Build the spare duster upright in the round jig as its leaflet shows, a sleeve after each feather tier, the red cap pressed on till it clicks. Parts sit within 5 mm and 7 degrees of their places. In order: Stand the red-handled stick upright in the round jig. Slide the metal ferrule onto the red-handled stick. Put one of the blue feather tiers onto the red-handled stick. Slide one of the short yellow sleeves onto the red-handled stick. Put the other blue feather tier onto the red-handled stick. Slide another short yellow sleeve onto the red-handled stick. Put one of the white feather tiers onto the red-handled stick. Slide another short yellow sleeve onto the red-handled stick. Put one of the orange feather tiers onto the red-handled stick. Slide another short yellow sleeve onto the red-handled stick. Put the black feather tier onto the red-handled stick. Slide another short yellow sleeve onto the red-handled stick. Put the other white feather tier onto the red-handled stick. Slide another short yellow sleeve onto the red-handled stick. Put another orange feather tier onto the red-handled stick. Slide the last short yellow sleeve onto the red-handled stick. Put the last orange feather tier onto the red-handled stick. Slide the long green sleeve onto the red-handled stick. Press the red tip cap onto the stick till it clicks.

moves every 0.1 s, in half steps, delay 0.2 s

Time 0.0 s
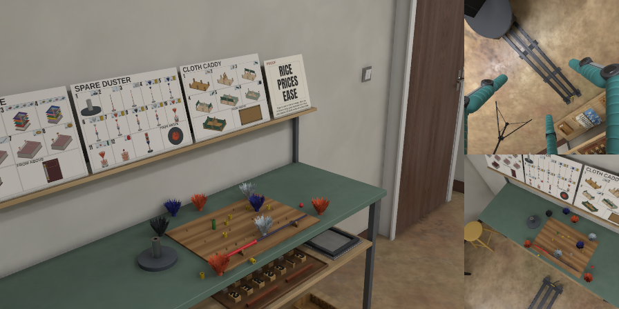C520 R684670412500600500425500434128e725626382

hold
B501500500
B504500501
B508500502
B512500502
B516500503
B520500504
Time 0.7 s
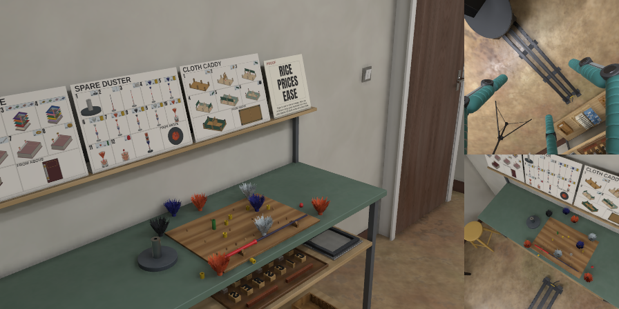C520 R683670413499600500425500434128e723626383

B524500505
B528500506
B531500507
B535499507
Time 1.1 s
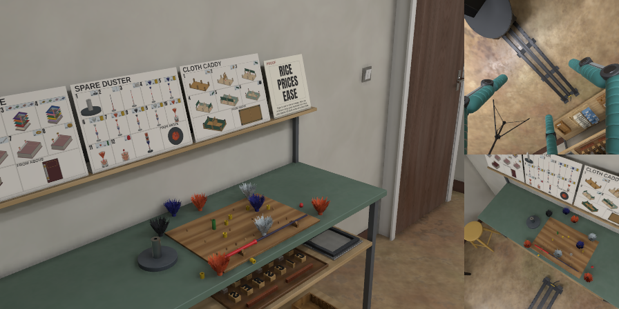C520 R675670418499600500426500433128e716626390

B538499508
B542499508
B545498509
B548498510
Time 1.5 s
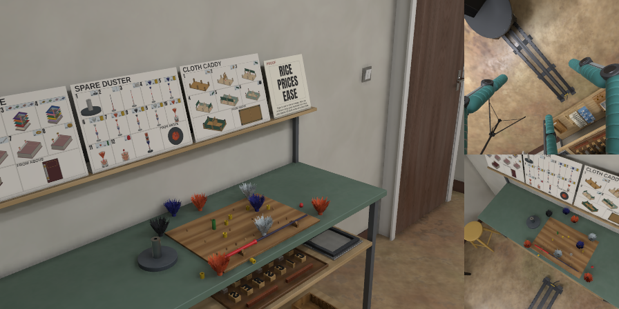C520 R663670427499600500427500431128e704626400

B551498511
B554497511
B558496512
B560496512
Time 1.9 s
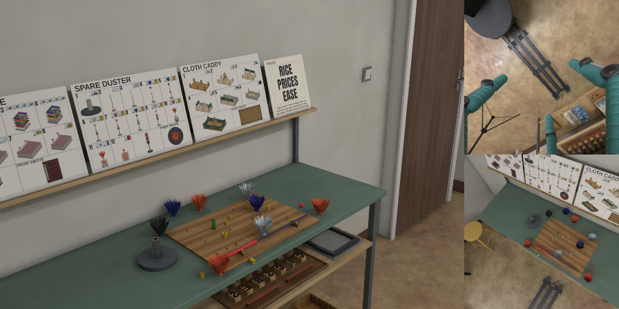C520 R647670439500600500430500429128e687626414

B562495513
B564494513
B566494513
B569493514
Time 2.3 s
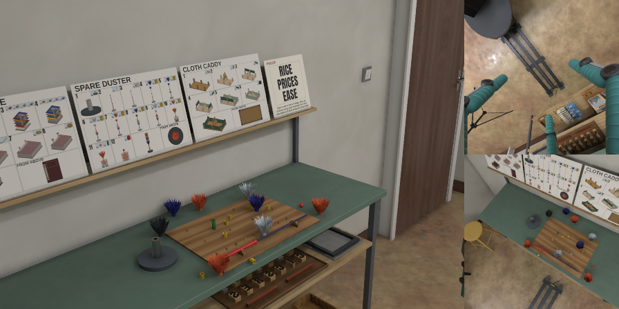C520 R626670455500600500432500426128e667626431

B570491514
B571490515
B572490515
B573489515
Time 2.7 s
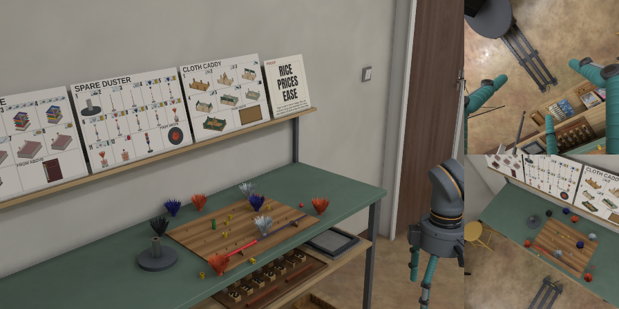C520 R603670472500600500435500424128e645626451

B574488515
B574487515
B574485515
B575485515
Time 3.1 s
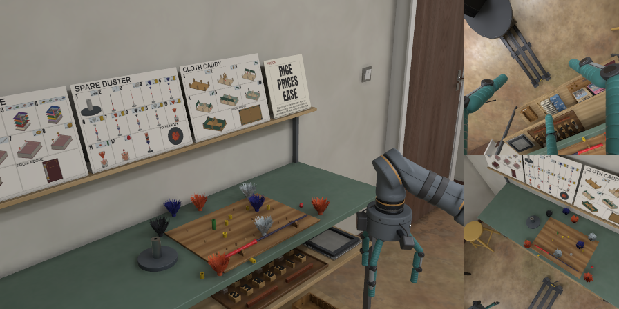C520 R578670490500600500439500421128e621626471

B575485516
B574483516
B573482515
B572482515
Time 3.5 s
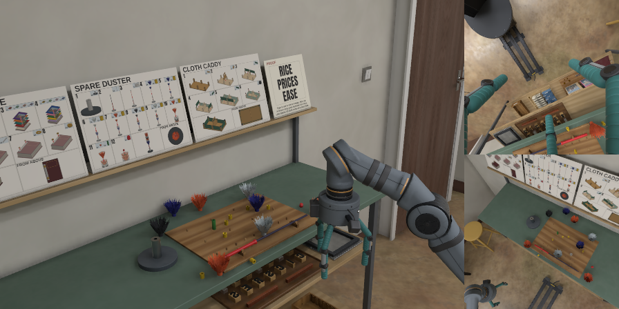C520 R553670509500600500443500418128e598626492

B570482515
B570481515
B569480514
B567480514
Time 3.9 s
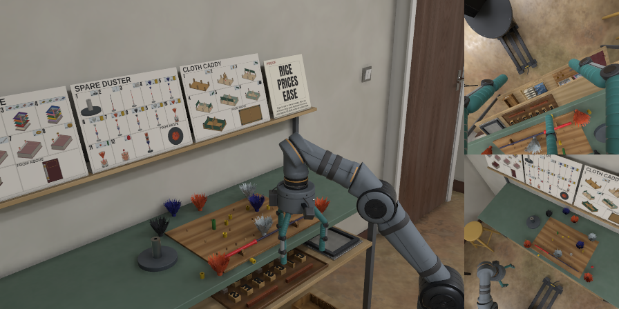C520 R530670527500600500447500415128e575626512

B564480513
B562479513
B560480513
B558481513
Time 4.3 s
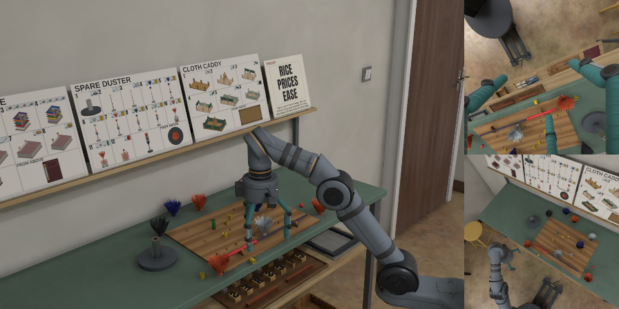C520 R508670544500600500450500413128e554626531

B555480512
B552480511
B549482510
B546483510
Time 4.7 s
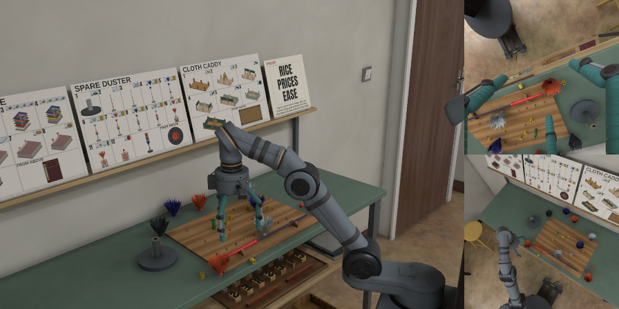C520 R489670558500600500454500411128e536626547

B543483510
B539484509
B537485508
B534486507
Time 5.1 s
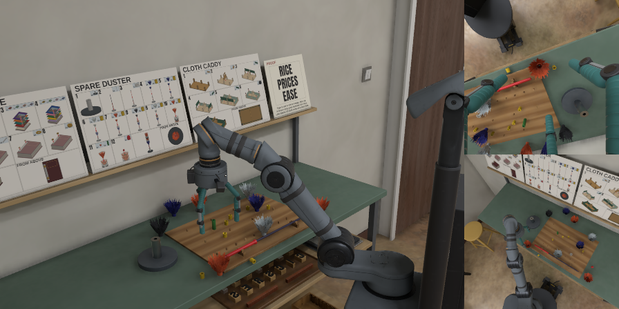C520 R474670570500600500456500410128e522626559

B530487507
B526488506
B523490505
B520492504
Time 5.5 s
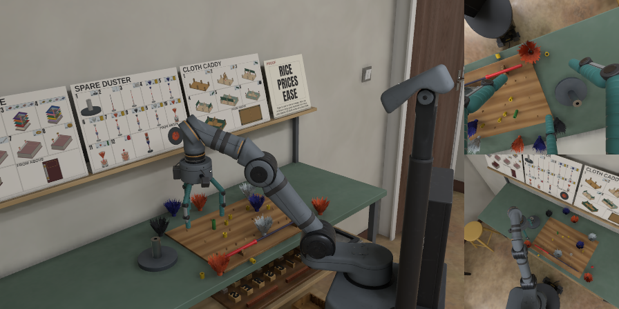C520 R463670578500600500458500409128e512626568

B516493504
B511494503
B508496502
B505498501
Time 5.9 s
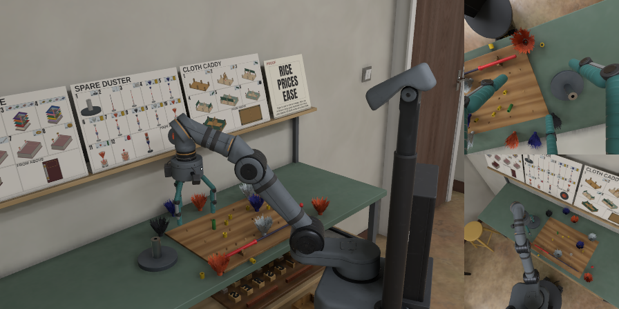C520 R457670583500600500459500409128e506626573

hold
hold
hold
hold
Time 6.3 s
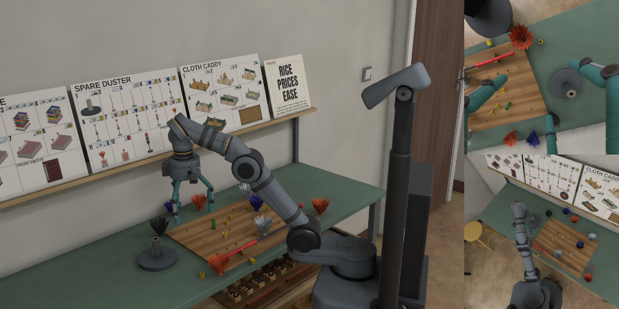C520 R456670584500600500459500409128e505626574

hold
hold
E500501
E497514
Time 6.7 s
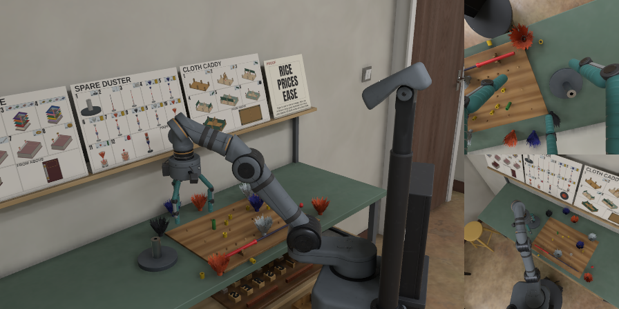C520 R456670584500600500459500409128e506626574

E493540
E488567
E486579
E488567
hold
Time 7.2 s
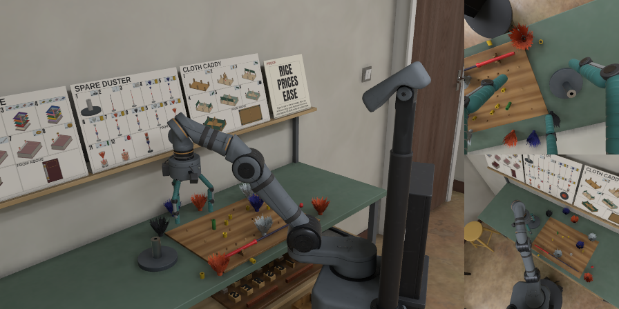C520 R456670584500600500459500409128e506626574

hold
hold
hold
hold
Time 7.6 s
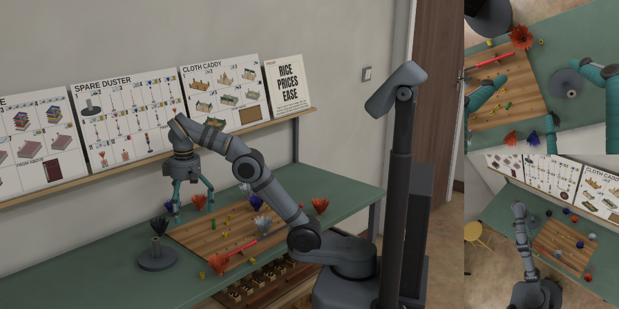C520 R456670584500600500459500409128e506626574

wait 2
B502499500
B508496500
B512495500
hold
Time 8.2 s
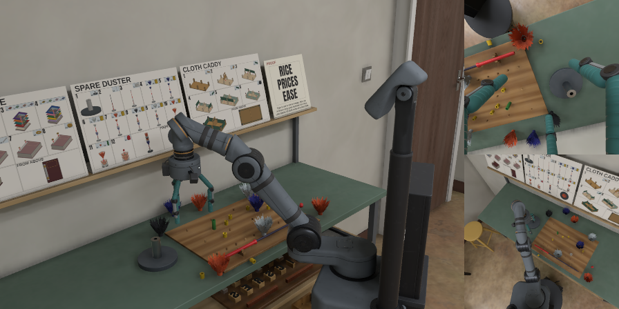C520 R455670584499600500459500409128e505626575

hold
hold
hold
hold
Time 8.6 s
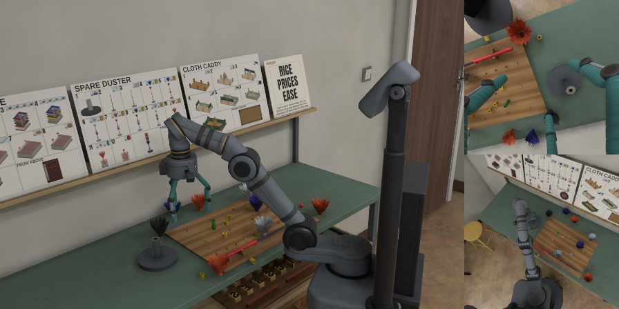C520 R454670586499600500460500409128e503626576

hold
hold
hold
hold
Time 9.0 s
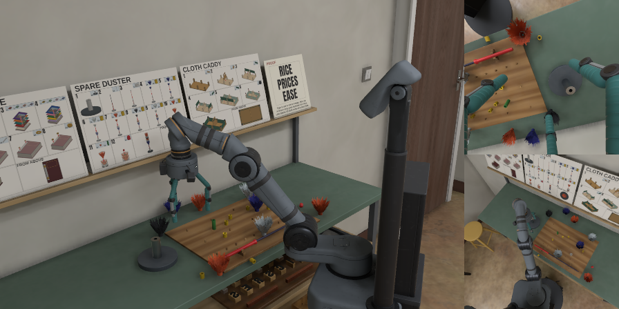C520 R453670586500600500459500409128e503626576

R500498500
R500494500e500494500
R500488500e502486499
R500480500e500480500
R500474500e500474500
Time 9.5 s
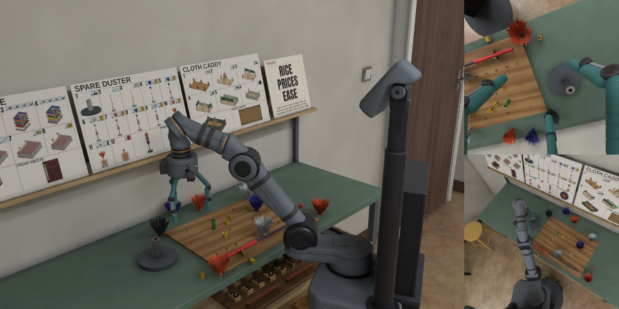C520 R453669586500600500459500409128e503625576

R500468500e500466500
R500462500e500462500
R500456500e496462501
R498452501e490466503
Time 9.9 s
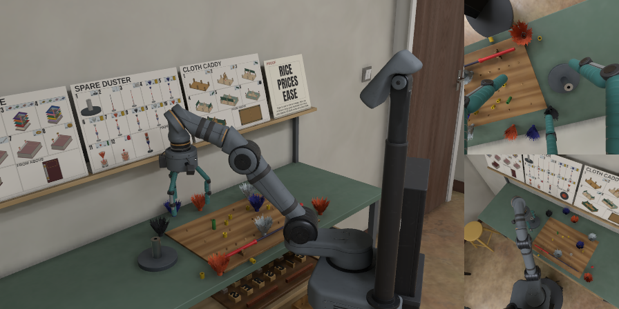C520 R453662586500600500460500409128e503618576

R498448501e488468504
R500452500e492464503
R500460500e500460500
R500458500e497460500
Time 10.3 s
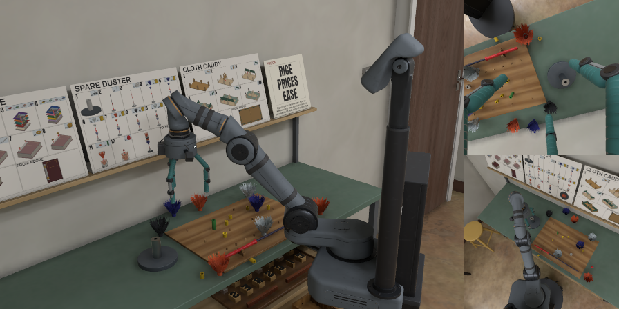C520 R453651586499600500459500409128e501610577

R500458500e498460501
R500458500e498460501
R500462500e502458499
R499460498e500458500
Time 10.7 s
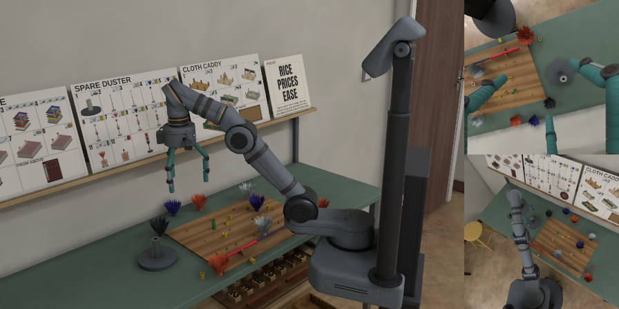C520 R453642586500600500460500409128e501601577

R499460498e502458499
R500456500e500460500
R501458502e500460500
R500460500e500460500
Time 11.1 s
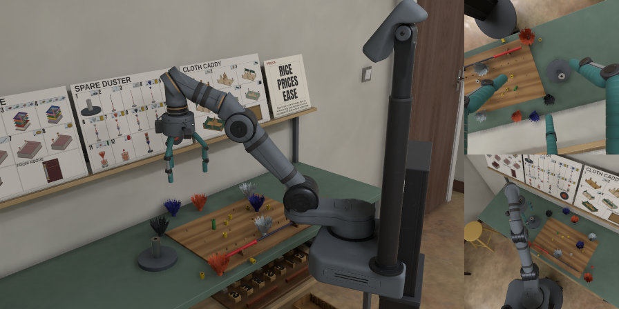C520 R453633586500600500459500409128e501592577

R500460500e500460500
R500460500e500458500
R498462501e502458499
R500458500e498460501
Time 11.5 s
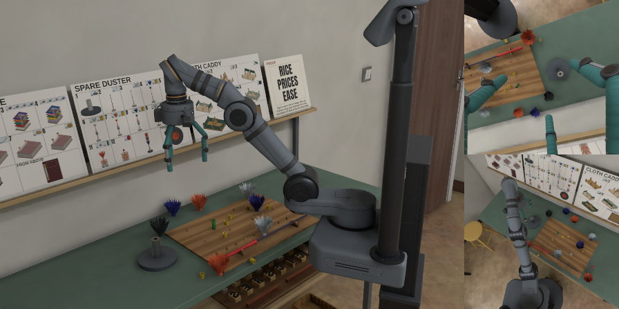C520 R453624586500600500459500409128e501584577

R500456500e498462501
R500458500e500460500
R500460500e500458500
R500460500e502458499
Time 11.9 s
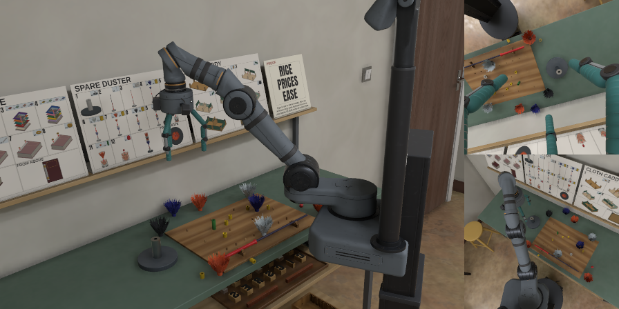C520 R453615586500600500459500409128e501575577

R500460500e502456499
R500458500e500460500
R500458500e500458500
R498460501e498460501
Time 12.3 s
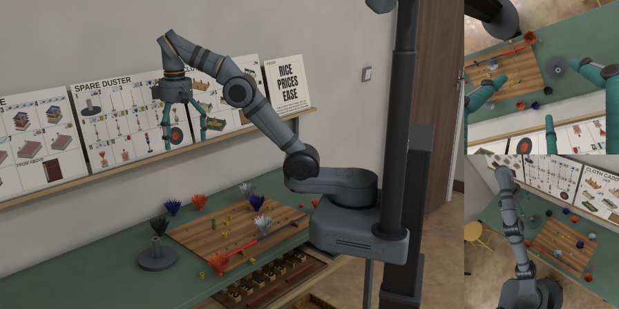C520 R453606586500600500460500409128e501566577

R499460498e500458500
R500458500e502456499
R500458500e502456499
R500456500e498460501
